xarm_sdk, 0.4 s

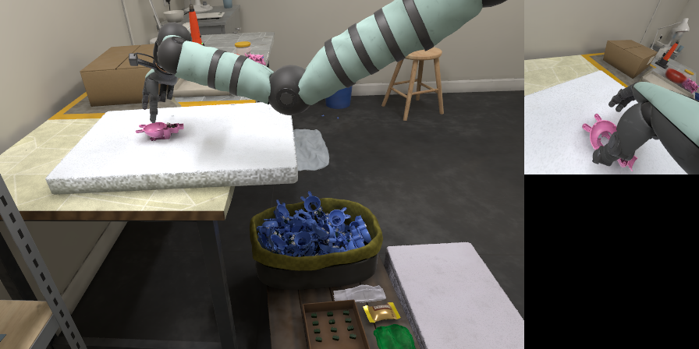R 694 -220 844, 28 14 -95, 45 -90 0, 80, tips 15 -1 124, 25 94 126, 5 94 125, -11 40 66, -27 38 59. Base. Camera 282 706 1218, 12 -84 -52, -99 -10 -7
arm.set_servo_cartesian([694.0, -220.3, 843.7, 179.8, -18.2, 26.6])
arm.set_gripper_position(709)
arm.move_thumb(15.0, -1.1, 124.4)
arm.move_index(24.8, 93.9, 125.7)
arm.move_middle(5.0, 94.2, 125.3)
arm.move_ring(-11.3, 40.1, 66.2)
arm.move_little(-27.0, 37.5, 59.3)
base.move(0.0, 0.0, 0.0)

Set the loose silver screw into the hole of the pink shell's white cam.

arm.set_servo_cartesian([694.0, -220.3, 856.7, 179.9, -18.0, 26.5])
arm.move_thumb(15.1, -0.2, 124.4)
arm.move_index(24.9, 94.0, 125.7)
arm.move_middle(5.0, 94.4, 125.3)
arm.move_ring(-11.4, 40.1, 66.3)
arm.move_little(-27.1, 37.7, 58.9)
base.move(0.0, -0.2, 0.0)
